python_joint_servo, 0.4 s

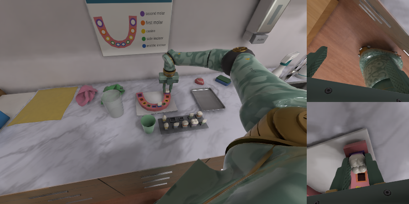R joints 98 59 -104 71 -112 88 -160, 548 -465 48, 1 0 -100, -56 -83 0, 28. L joints 62 71 -62 121 109 -107 82, 405 336 56, 0 0 -100, 0 -100 0, 110. Torso joints 270. Base. Head -38 45. Camera 157 -49 507, 56 -43 -71, -61 -79 0
right.servo_j([1.703, 1.028, -1.813, 1.242, -1.954, 1.533, -2.787])
right.gripper.move(0.028)
left.servo_j([1.075, 1.243, -1.085, 2.119, 1.906, -1.865, 1.423])
left.gripper.move(0.110)
torso.move(0.270)
base.move(0.000, 0.000, 0.000)
head.move(-0.662, 0.787)

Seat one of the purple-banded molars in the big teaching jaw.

right.servo_j([1.706, 1.033, -1.813, 1.252, -1.957, 1.534, -2.781])
right.gripper.move(0.043)
left.servo_j([1.076, 1.246, -1.084, 2.122, 1.907, -1.865, 1.423])
head.move(-0.660, 0.788)
